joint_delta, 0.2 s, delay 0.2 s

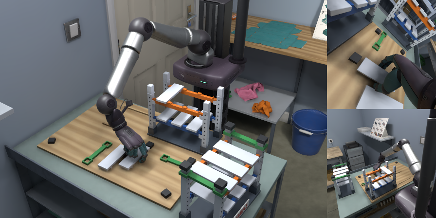R joints 18 66 27 62 10 59 -103, 641 52 30, 1 -6 -100, -4 100 -6, 55, tips 15 12 124, 24 82 125, 7 82 125, -10 40 66, -22 39 60. Torso joints 733. Base. Camera 1461 785 969, -68 -49 -55, -57 82 -2

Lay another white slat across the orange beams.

R500500500500500500500485t500505500i500491500m500491500r500500500l500500500 B500500500
